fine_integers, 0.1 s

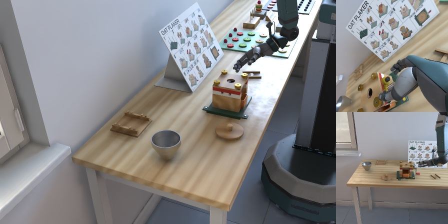R 387 -342 132, 94 -23 -25, -34 -75 -57, 70, tips 15 6 124, 21 91 125, 4 90 125. Base. Camera 1797 40 849, -74 -39 -54, -44 90 -5
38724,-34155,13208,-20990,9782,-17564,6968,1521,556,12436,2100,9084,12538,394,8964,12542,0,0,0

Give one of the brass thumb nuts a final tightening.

40138,-34588,15093,-23219,7995,-16333,4687,1522,1865,12437,2099,7905,12543,394,7764,12542,1,0,0
